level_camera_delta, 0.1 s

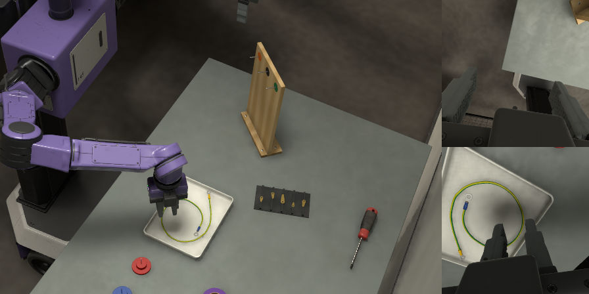R -27 1450 970, 1 100 0, -98 1 -22, 26. L 181 1267 1581, 0 100 0, -38 0 -93, 94. Base. Camera 1541, 6 77 63, 100 -8 0

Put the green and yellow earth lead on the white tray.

R464463514500500501500 L499500500 B500500500
